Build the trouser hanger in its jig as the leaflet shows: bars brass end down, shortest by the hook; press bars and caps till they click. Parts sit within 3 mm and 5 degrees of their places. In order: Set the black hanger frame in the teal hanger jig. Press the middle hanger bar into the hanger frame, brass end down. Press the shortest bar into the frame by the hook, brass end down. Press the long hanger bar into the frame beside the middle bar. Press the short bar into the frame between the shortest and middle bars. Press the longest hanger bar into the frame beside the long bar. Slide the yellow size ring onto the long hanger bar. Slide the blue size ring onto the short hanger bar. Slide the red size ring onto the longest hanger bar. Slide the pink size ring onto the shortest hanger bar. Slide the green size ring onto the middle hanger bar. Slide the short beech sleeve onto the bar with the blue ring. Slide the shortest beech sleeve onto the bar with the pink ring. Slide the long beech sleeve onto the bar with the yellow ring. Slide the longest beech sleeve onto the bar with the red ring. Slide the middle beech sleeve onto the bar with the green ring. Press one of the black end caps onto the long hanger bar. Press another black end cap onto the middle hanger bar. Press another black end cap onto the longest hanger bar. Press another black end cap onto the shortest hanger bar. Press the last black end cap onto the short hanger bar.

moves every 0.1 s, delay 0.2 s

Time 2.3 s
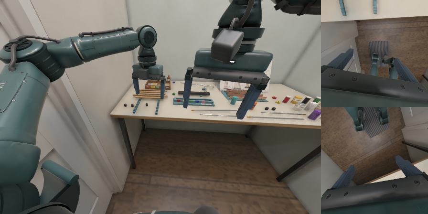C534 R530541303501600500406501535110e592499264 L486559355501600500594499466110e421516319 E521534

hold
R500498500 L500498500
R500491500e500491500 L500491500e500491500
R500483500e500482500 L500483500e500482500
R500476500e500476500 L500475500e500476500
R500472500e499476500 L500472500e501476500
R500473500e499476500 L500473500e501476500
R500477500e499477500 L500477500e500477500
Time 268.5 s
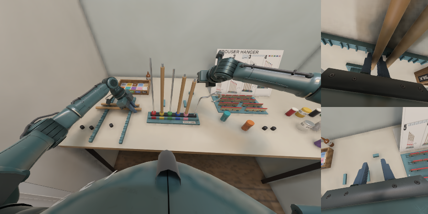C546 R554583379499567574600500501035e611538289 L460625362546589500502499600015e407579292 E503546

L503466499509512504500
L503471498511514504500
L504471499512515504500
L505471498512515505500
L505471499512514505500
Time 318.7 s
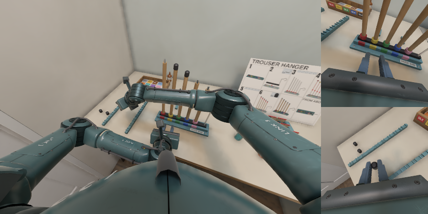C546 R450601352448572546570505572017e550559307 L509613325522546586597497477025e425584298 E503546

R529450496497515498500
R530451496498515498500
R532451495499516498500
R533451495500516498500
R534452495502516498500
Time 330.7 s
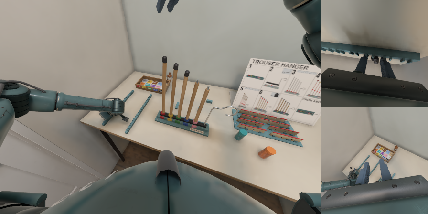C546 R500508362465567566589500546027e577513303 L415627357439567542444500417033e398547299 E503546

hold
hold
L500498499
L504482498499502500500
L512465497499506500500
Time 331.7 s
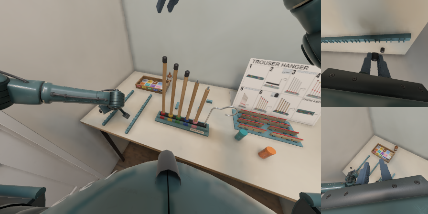C546 R500508362465567566589500547027e578513302 L427611354449571548429497429017e396539297 E503546

L549470488496519499500
L549470488496519499500
L549470488497520499500e515481506
L549471488498520499500e517480506
L549471488498519498500e516481505
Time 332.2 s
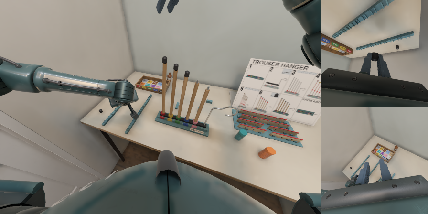C546 R500509362465567566589500546027e578513303 L453595348469575558409495458017e401530300 E503546

L549470488498519498500
L550469488499520499500
L550469488500520499500
L550470487500520498500
L551470487500520498500
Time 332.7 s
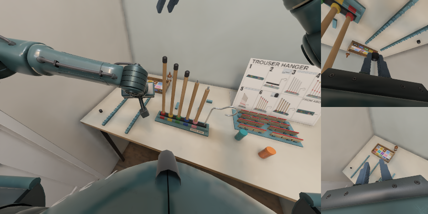C546 R500508362465567566589500546027e578513303 L479579342492577563400496492017e409520303 E503546

L551471488501519498500
L552471488502519498500e523486503
L552472488502520497500e524486501
L553473489503520497500
L554476490504519497500
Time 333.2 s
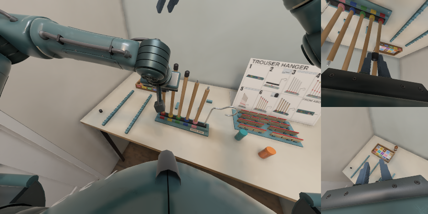C546 R500508362466567566589500546027e578513302 L505564336516576563404499527017e421513305 E503546

L556480491504519497500
L556485492504518496500
L544495495504515496500
L530504497503511497500
L518507499502507498500
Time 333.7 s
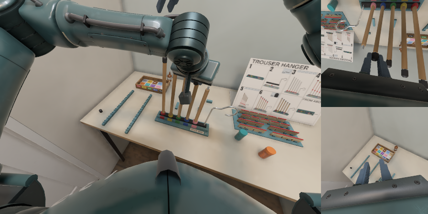C546 R500508362466567566589500546027e577513303 L534554332541570558418500557017e435510307 E503546

L511506499501504499500
L506503499501502499500
L504502499
hold
hold
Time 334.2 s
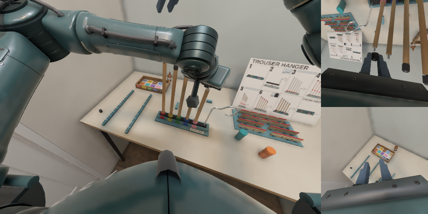C546 R500508362465567566589500546027e578513302 L541556331548567556424501565017e440513309 E503546

hold
L504502505
L508503510
L511504513
L510504512
L507505508
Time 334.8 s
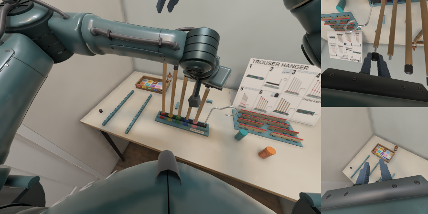C546 R500508362465567566589500546027e578513303 L543557333548567556424501565017e442514309 E503546

L502505503
L500507500
L500509500
L500507500
hold
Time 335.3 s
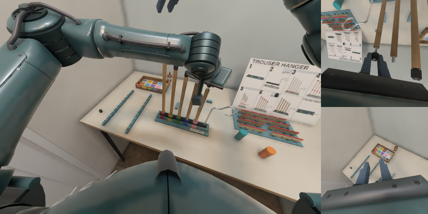C546 R500508362465567566589500546027e578513302 L546559336548567556424501565017e445516310 E503546

hold
hold
L500503500
L500507500
L500508500
L500508500
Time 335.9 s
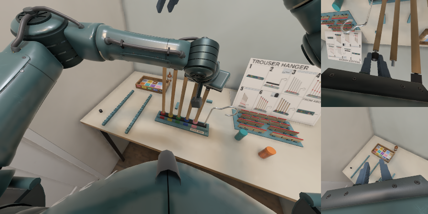C546 R500508362465567566589500546027e578513302 L546561336548567556424501565017e445517310 E503546

L500510500
hold
L500505500
L500500500
L500498501
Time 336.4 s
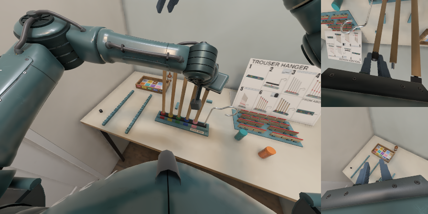C546 R500508362465567566589500546027e578513303 L546562337549566557424501565017e445518311 E503546

L500497501
hold
hold
hold
L500498499
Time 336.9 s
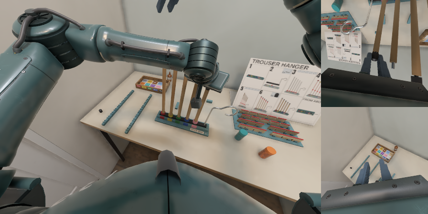C546 R500508362465567566589500546027e578513302 L546562336548567556424501565017e445518310 E503546

R500497500 L500498499500500500516
R500483500 L500500499
R500466500 L500503500
R499456499 L500504500
R500452500 L498501498
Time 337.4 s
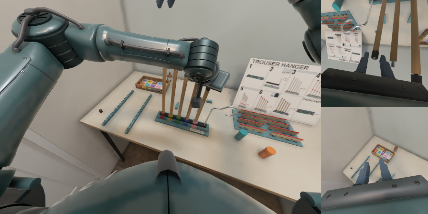C546 R500504362465567566589500546027e577511302 L546562336548567556424501565033e445518310 E503546

R500454500 L486492489500499500500
R500460500 L472484483500497500500e477484495
R499476499 L458492489500494500500e467488495
L450507500500490500500e464497496
L447518510500488501500
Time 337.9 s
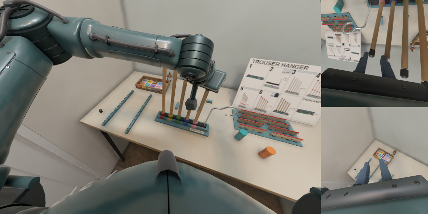C546 R500482362465567566589500546027e566498297 L539558332547567557422501563033e440515309 E503546

L447521513500487501500
R500500500 L446522513500487500500
L446521512500487500500
L447521512500487501500
L448521512500488501500
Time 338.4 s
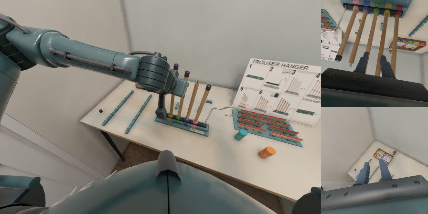C546 R500481362466567566589500546027e564497297 L511568336534567566411501545033e421517307 E503546

L447521513500488500500
L447521513499487500500
L448520512500487500500
L448520512500487501500
L447521512500488500500
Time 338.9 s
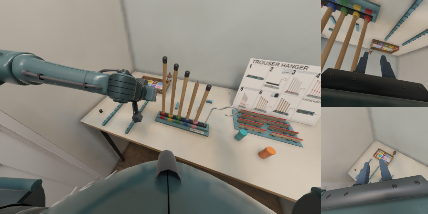C546 R500481362466567566589500546027e565497297 L484578342518568571403501524033e402525300 E503546

L447521512500488500500e473511478
L447521511500487500500
L447520512500487501500
L447521511500489501500
L448520511500491500500
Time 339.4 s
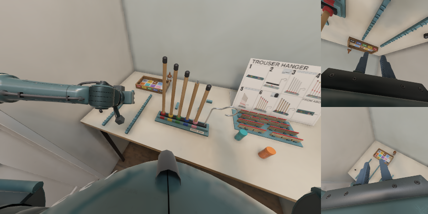C546 R500481362466567566589500546027e565497297 L460588347504568574400501504033e387531289 E503546

L449520511500494500500
L449520511
L450521511
L450520511
L450521512
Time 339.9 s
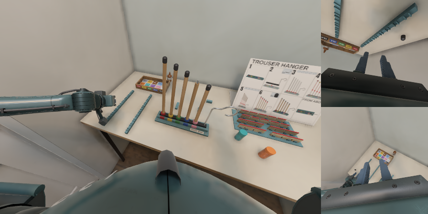C546 R500481362466567566589500546027e564497297 L430600353494568573400501490033e376538274 E503546

L453523511
L462528508
L474530505e500504501
L487521503
hold
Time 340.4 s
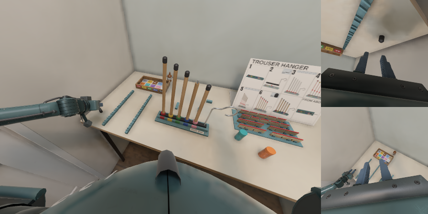C546 R500481362466567566589500546027e565497297 L407612358494567574400501490033e371541263 E503546

L500501499
hold
L500501501
L499509507
L498517513
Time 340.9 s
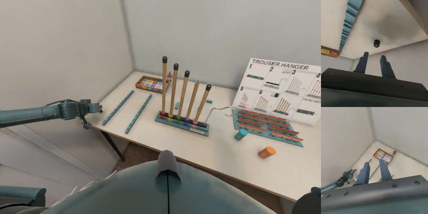C546 R500481362466567566589500546027e564497297 L405616358494567574400501490033e371542264 E503546

L498524510
L499525504
L501520500
L501512500
L500505500
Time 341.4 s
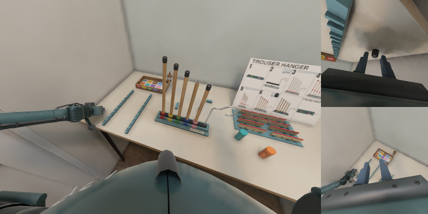C546 R500481362466567566589500546027e564497297 L404626362494568573400501490033e374545270 E503546

hold
hold
L499502500499500500467
R500500501 L499501500
hold
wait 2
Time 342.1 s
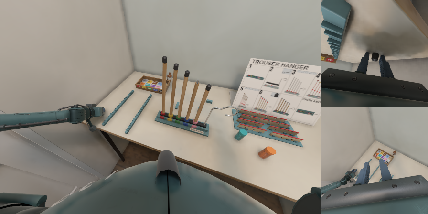C546 R500481362466567566589500546027e564497297 L405627362494567574400501490023e374546271 E503546

L500498500
L504482499500501500500
L512465499500502500500
L526458498500505500500
L539461497500507500500
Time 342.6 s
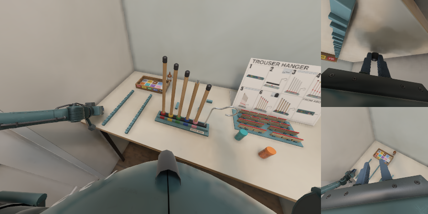C546 R500481362466567566589500546027e564497296 L406622361494567574400501491017e374545270 E503546

L546464497500508500500
L548466497500508500500
L548467496500508500500e509486515
L548467495500508500500e510485516
Re502497498 L548467494500508500500e511484517
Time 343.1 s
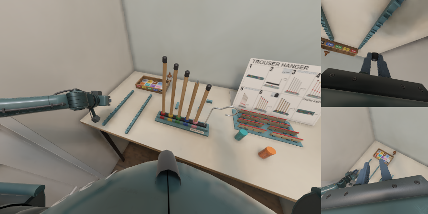C546 R500481362466567566589500546027e564497297 L427603360503567574400501504017e374539271 E503546

L548467493500508500500e513484518
L547467491500508500500e513483517
L546467489500508500500e514482516
L546467488500508499500e518481517
L546467486500508499500
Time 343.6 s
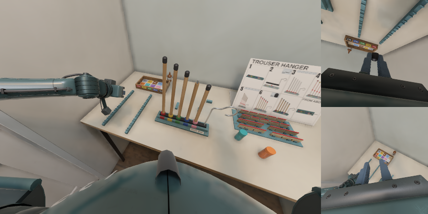C546 R501481362466567566589500546027e565496296 L451586357514567573402501518017e380531280 E503546

L545468485500508500500
L546467483500508500500
L546467483500508500500
L545467481500508500500
L544468480500508500500e527473510
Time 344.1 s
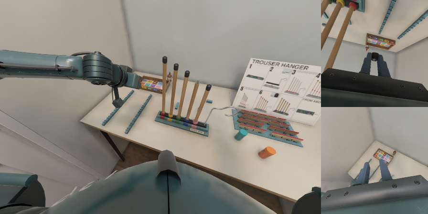C546 R500481362466567566589500546027e565496296 L475569349524567570405501532017e390520288 E503546

L544468480500508500500e526473508
L544468480500508500500
L544468479500508500500
L545468479500508500500
L545469480500508499500
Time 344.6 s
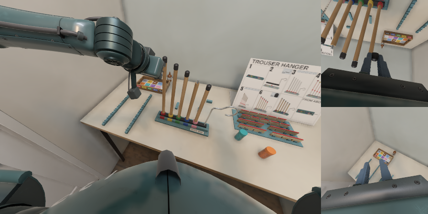C546 R500481362466567566589500546027e565496296 L498552339533567566411500545017e404507294 E503546

L547472481500508499500
L547477484500508500500e536484503
L544494494500508500500e534494507
L537513505500508500500e528506512
L524527510500507499500e516515514
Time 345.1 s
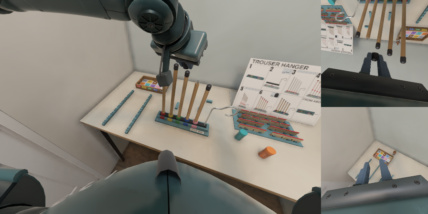C546 R500481362466567566589500546027e565496296 L522538330542567561418500557017e422497297 E503546

L511530510500505499500
L503524506500503499500
L501515503500502500500
L500507502
L500504501
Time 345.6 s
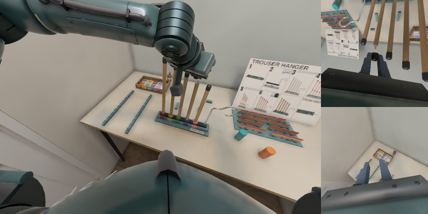C546 R500481362466567566589500546027e565496296 L531549334548567556423501564017e430503303 E503546

hold
hold
hold
L504502505
L509503510
L511504513
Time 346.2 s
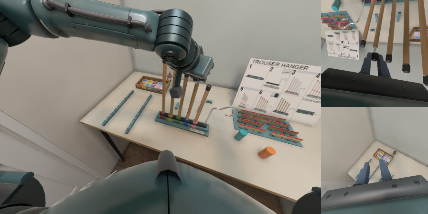C546 R500481362466567566589500546027e565496296 L531551335548567556424501565017e430504304 E503546

L511504512
L507505507
L503506503
L500508500
L499509500
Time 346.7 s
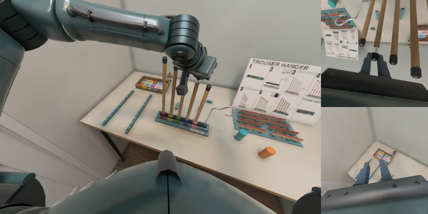C546 R500481362466567566589500546027e565496296 L535554340548567556424501565017e434506305 E503546

L499507500
hold
hold
L500499500
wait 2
L500503500
L500507500
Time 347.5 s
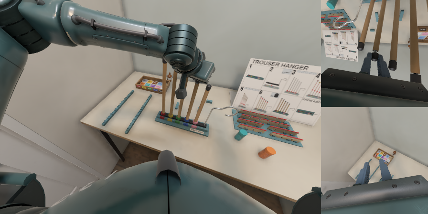C546 R500481362466567566589500546027e565496296 L535557340548567556424501565017e435508306 E503546

L500509500
L500508500
L500510500
hold
L500505500
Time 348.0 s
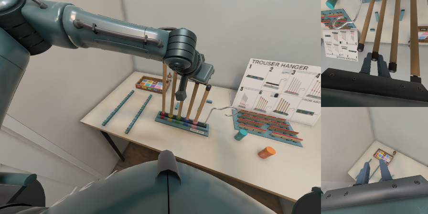C546 R500481362466567566589500546027e565496296 L535558340549566557424501565017e435509307 E503546

L500500500
L500498501
L500497501
hold
hold
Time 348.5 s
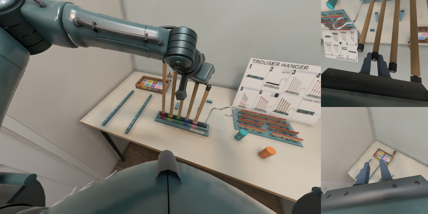C546 R501481363466567566589500546027e565496296 L535558340548567556424501565017e435509306 E503546

L500497499
hold
L500498499500500500528
L500500499
L500501499
L499504500
